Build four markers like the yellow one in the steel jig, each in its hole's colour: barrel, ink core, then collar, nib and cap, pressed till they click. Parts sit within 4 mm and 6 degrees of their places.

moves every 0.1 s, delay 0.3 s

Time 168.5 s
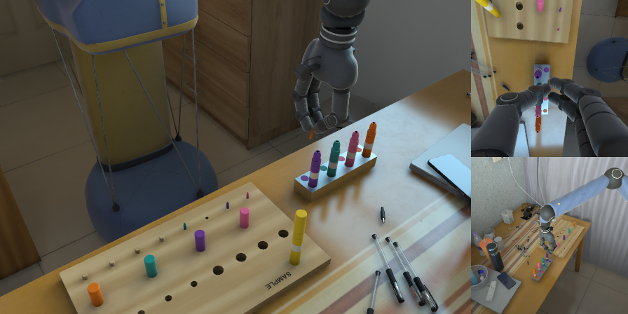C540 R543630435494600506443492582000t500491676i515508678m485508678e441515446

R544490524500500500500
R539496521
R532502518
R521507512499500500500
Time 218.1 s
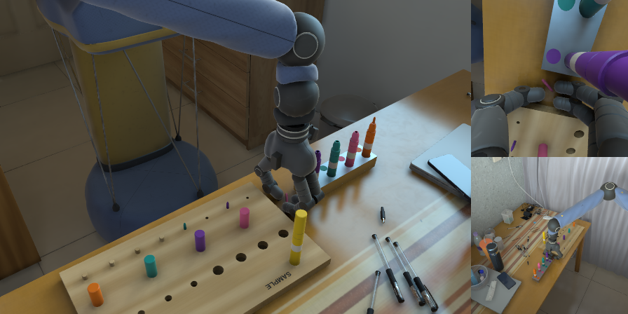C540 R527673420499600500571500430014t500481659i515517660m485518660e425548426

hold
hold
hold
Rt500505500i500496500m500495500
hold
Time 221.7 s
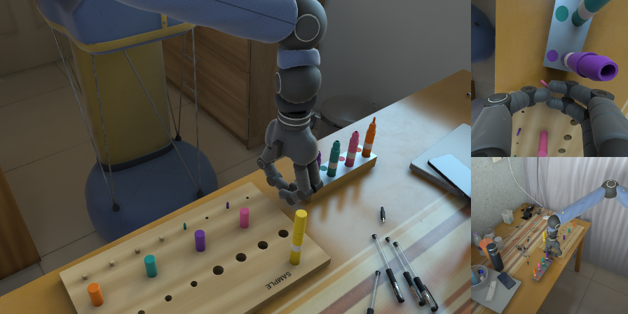C540 R527665420500600500571500430000t500491658i515507660m485505660e424544426

R512486485486495492500
R513485484485494491500
R513484483484494491500
R514484484483494491500
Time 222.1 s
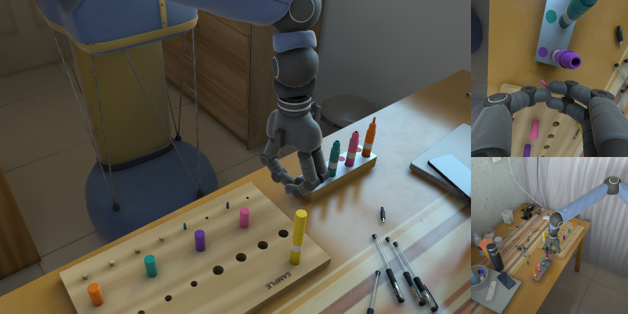C540 R530658416507599488574487434000t500491658i515507660m485505660e421538427

R515484485483494492500e497490502
R515483486483495492500
R516482488483495492500
R515482489482495493500
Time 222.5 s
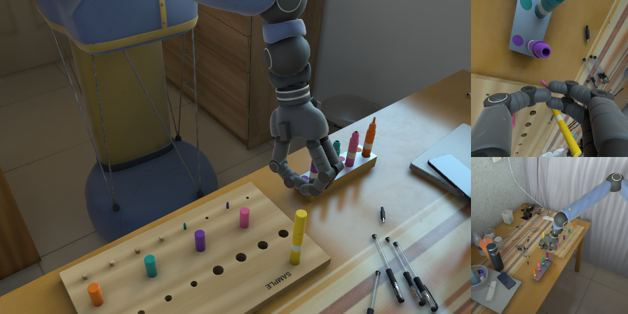C540 R536652408521592467576463447000t500491658i515507660m485505660e417534427

R516481491482495493500
R517481493482495493500e508494505
R517480496482496493500e511494506
R517479500482496494500e514495507
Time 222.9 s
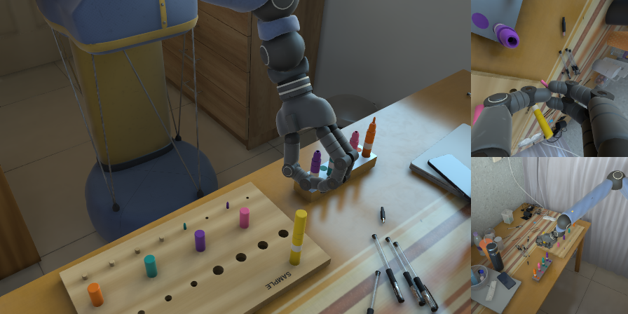C540 R543644401534578447575444464000t500491658i515507660m485505660e417530428

R516479504482496494500e517497508
R517479509481497494500e516507504
R515481513481497494500e515518500
R513484518481497495500e519518502
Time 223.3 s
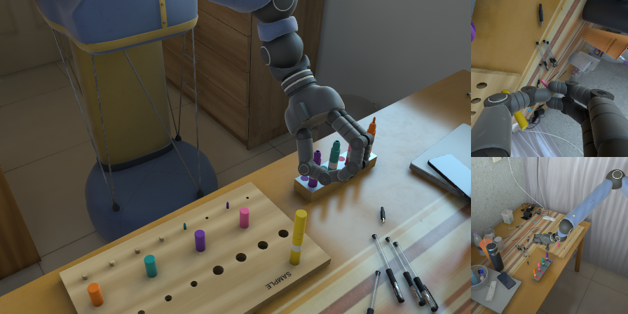C540 R551636399544559432570431485000t500491658i515507659m485505660e421526431

R511486521481498495500e520525501
R511487524481499494500e522531501
R509491526481499495500e523539500
R508492527482499495500e518553495
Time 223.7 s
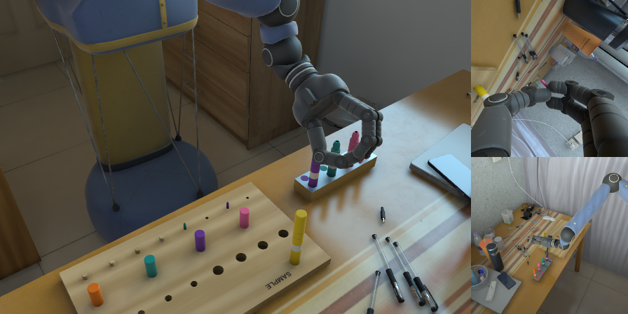C540 R557627404551535422565424508000t500491658i515507659m485505660e428530432

R506495527486500496500e509566492
R504498526490500497500e501571489
R504498527492500498500e496569492
R503501531494500498500e494567496
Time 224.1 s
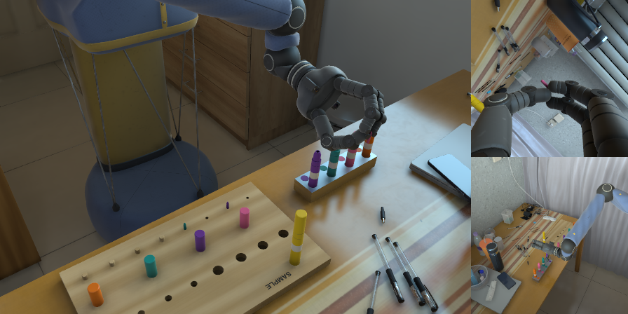C540 R561623415554511417559424529000t500491658i515507659m485505660e436545432

R503503536e495557500
R502507538e498545504
R501511536e503535507
R501516531499500500500e507526507
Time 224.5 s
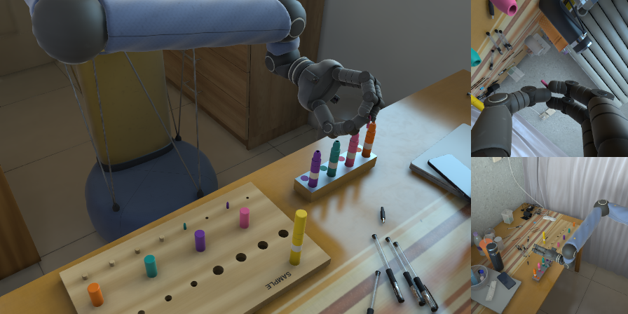C540 R563622426555503416557426535000t500491658i515507659m485505660e433577428

R501519522
R501517514
R500513508
R500508504
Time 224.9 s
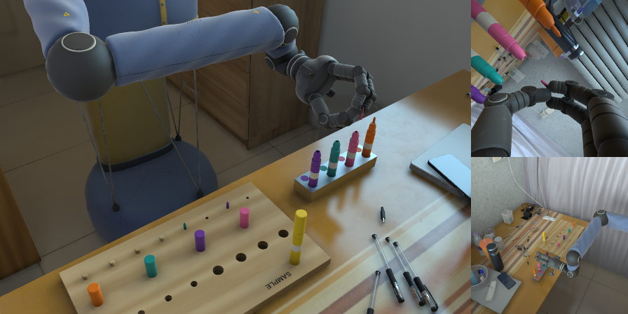C540 R563627440554502416557426535000t500491658i515507659m485505660e432598430

R500505502
R500502501
hold
hold
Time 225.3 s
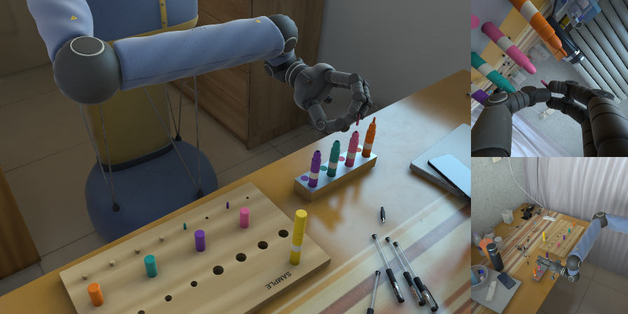C540 R563633442554501416557426536000t500491658i515507659m485505660e434601431

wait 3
R500500501
R501501501500500499500
R501502501501500499500
R501502501
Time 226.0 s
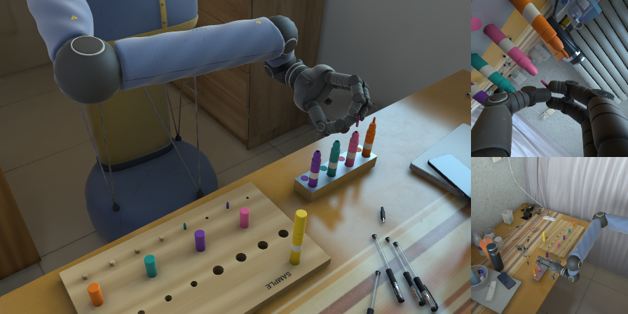C540 R563634442554502416557426536000t500491658i515507659m485505660e434600431

R500503501
R500504502500500499500
R500504502
R501503502500500500500
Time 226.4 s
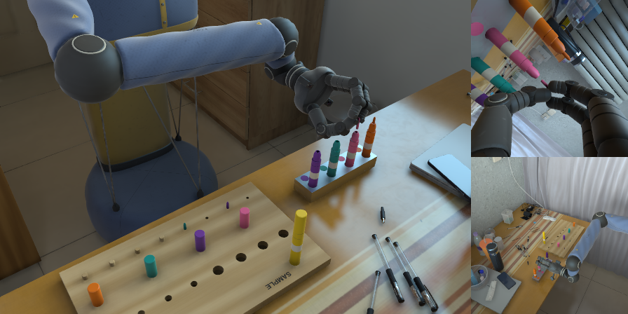C540 R564635442554502416556425535000t500491658i515507659m485505660e435600432

R501503502
R500504502
R500503501
R500501501
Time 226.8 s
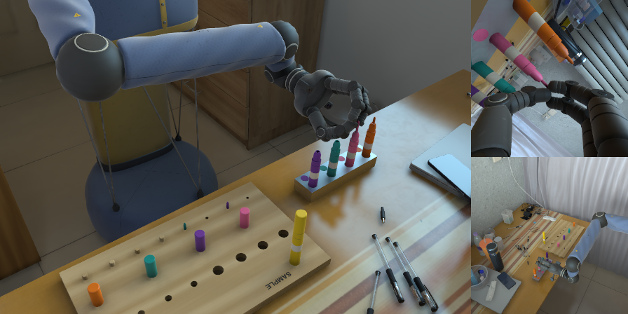C540 R564637442554502416556425535000t500491658i515507659m485505660e435599432

hold
R500499502
hold
hold
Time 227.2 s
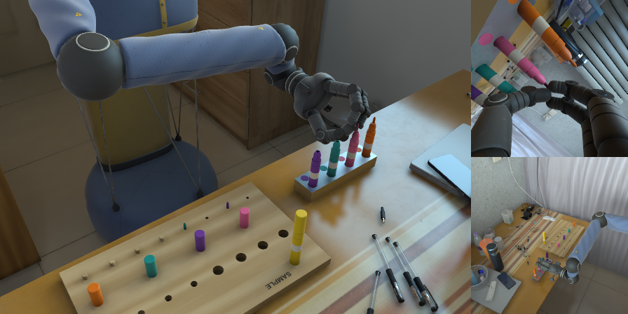C540 R564639442554502416556425535000t500491658i515507659m485505660e436599432

R500500502
R500502502
R500503502
R501502501
R501501501
hold
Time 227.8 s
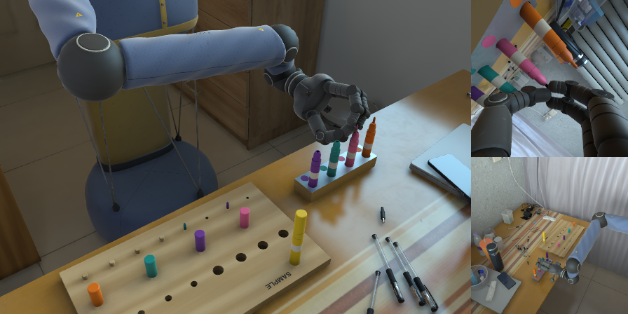C540 R563639442554502416556425535000t500491658i515507659m485505660e436599432

hold
Rt500501500
Ri500499500m500499500
Rt500499500i500501500m500501500
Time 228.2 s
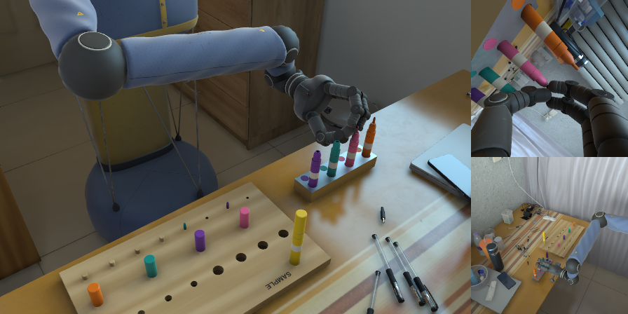C540 R564640442554502416556425535000t500492658i515507659m485505660e436599432

Rt500498500i500502500m500502500
Rt500496500i500504500m500504500
Rt500493500i500507500m500509500
Rt500493500i500507500m500509500
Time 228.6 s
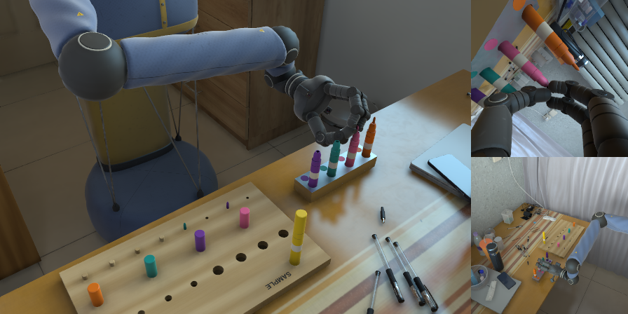C540 R564640442554502416556425535000t500491658i515507660m485506660e436599432

Rm500507500
hold
Ri500502500
hold
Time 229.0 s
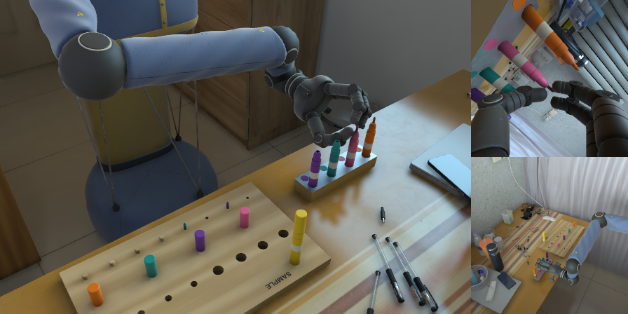C540 R564640442554502416556425535008t500484658i515514660m485514660e436599432

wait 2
R500495502
R500491502
R500485501
R500479501e496500498
R500474502
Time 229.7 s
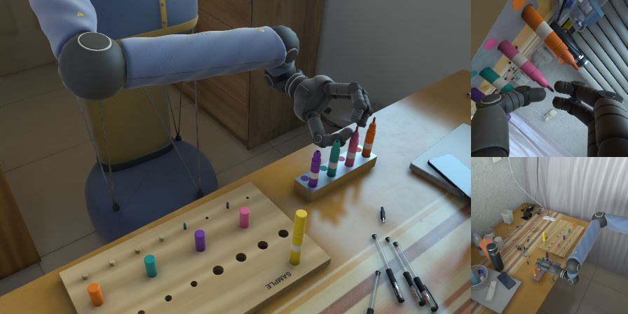C540 R564640442554502416556425535012t500482658i515517660m485516660e436599432

R500472502
R500470501
R500471501
R500474502
